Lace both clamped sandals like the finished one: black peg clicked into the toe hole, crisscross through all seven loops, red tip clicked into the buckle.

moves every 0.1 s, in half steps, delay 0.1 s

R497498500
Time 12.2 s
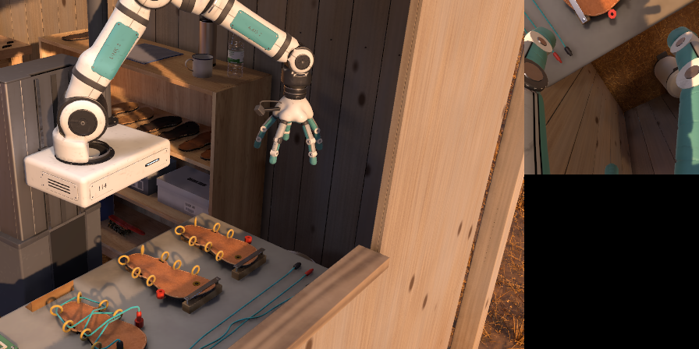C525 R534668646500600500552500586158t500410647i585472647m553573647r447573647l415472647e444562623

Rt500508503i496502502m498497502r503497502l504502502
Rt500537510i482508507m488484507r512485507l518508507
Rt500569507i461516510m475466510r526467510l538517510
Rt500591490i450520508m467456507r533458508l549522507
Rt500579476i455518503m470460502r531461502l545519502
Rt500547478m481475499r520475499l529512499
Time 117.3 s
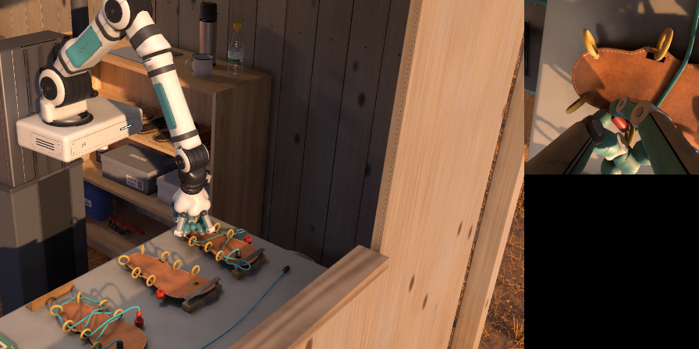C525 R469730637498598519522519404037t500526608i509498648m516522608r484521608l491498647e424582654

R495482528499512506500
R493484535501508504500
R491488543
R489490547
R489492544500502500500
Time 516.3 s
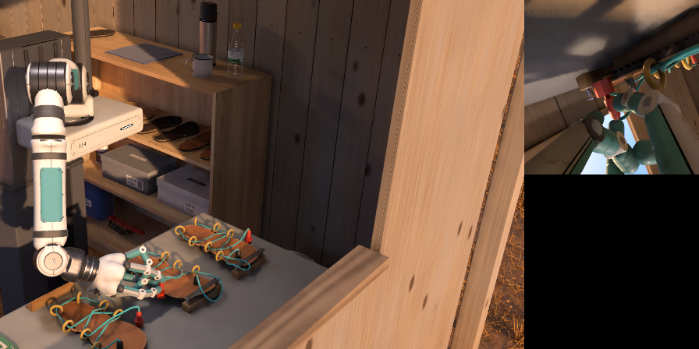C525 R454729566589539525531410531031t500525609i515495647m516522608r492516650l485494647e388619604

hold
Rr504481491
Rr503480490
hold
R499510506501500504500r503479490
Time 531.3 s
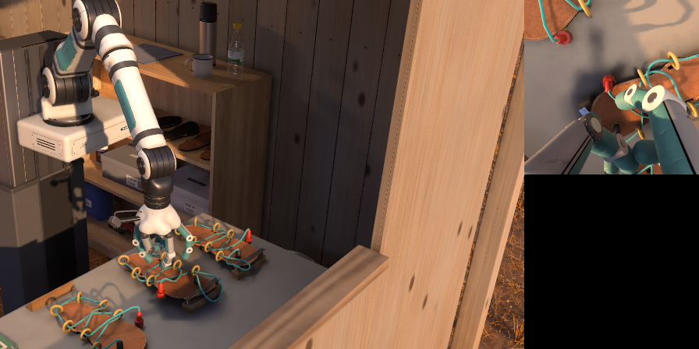C525 R455707568501600500552499586063t500525609i519494647m516522608r461553647l480494646e407582637

R460426530
R454430535
R449432538
R445432541
R449436538
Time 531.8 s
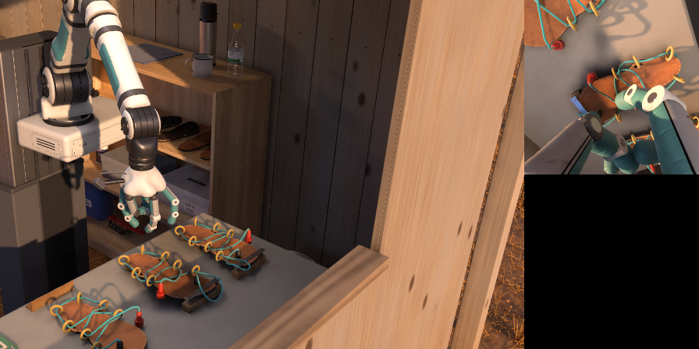C525 R443688576501600500552499586063t500525609i519494647m516522608r461553647l480494646e396569650

R467460526
R487486509
hold
hold
hold
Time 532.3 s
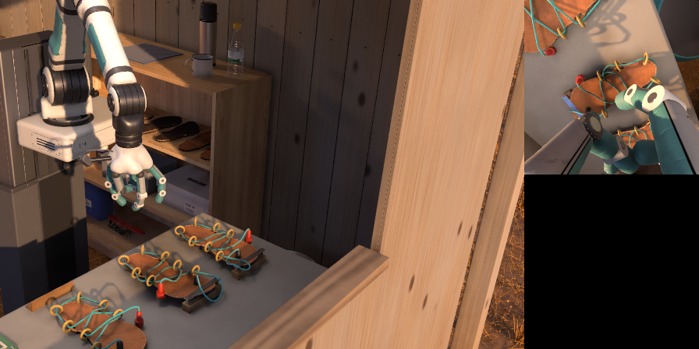C525 R438681581500600500552499586063t500525609i519494647m516522608r461553647l480494646e392566655

hold
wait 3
R498498501
hold
hold
hold
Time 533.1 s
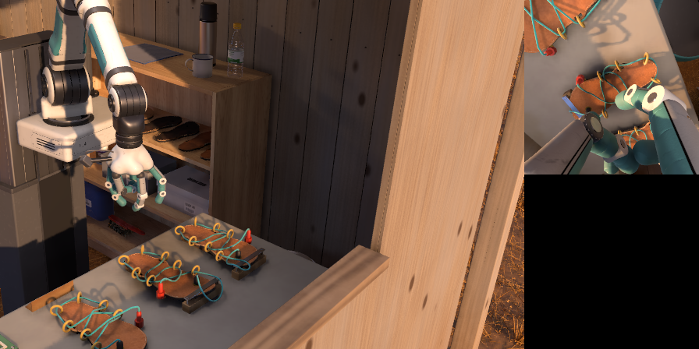C525 R438681581500600501552499586063t500525609i519494647m516522608r461553647l480494646e392566655

hold
hold
hold
hold
hold
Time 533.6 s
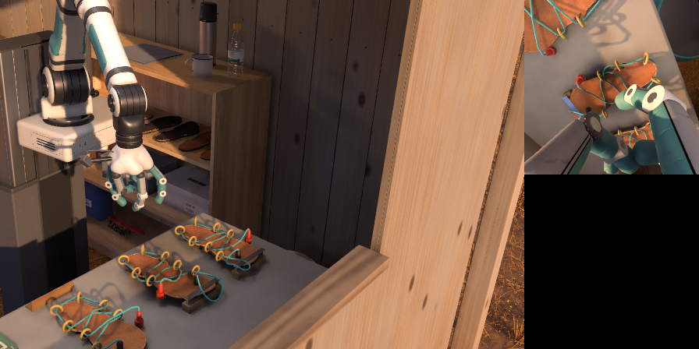C525 R438681581500600501552499586063t500525609i519494647m516522608r461553647l480494646e392566655

done
